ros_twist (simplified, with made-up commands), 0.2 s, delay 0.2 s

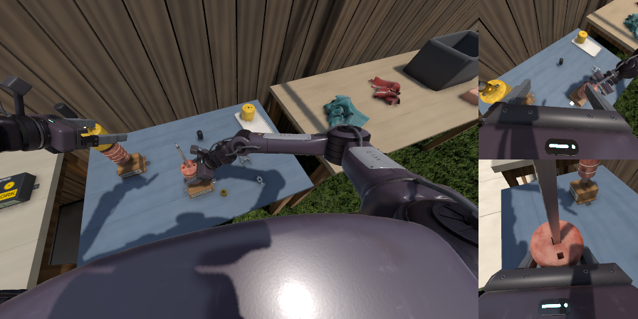R 443 134 140, 7 76 -65, 100 -8 1, 68. L 480 297 402, 59 -42 -69, -58 -81 0, 110. Base. Camera 121 -11 741, 50 -10 -86, -19 -98 0

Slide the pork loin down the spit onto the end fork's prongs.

right_twist: {linear: {x: 0.000, y: 0.000, z: 0.000}, angular: {x: 0.00, y: 0.00, z: 0.00}}
right_gripper: {position: 0.090}
left_twist: {linear: {x: 0.000, y: 0.000, z: 0.000}, angular: {x: 0.00, y: 0.00, z: 0.00}}
left_gripper: {position: 0.110}
cmd_vel: {linear: {x: 0.000, y: 0.000}, angular: {z: 0.00}}
